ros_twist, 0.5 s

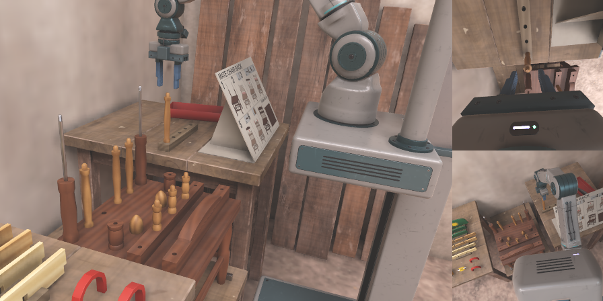R 591 -59 997, 0 0 -100, -100 2 0, 44. Base. Camera 109 996 1255, 24 -90 -38, -96 -29 8

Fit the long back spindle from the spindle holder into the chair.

twist: {linear: {x: 0.002, y: 0.001, z: -0.127}, angular: {x: 0.00, y: 0.00, z: 0.00}}
gripper: {position: 0.044}
cmd_vel: {linear: {x: 0.000, y: 0.000}, angular: {z: 0.000}}
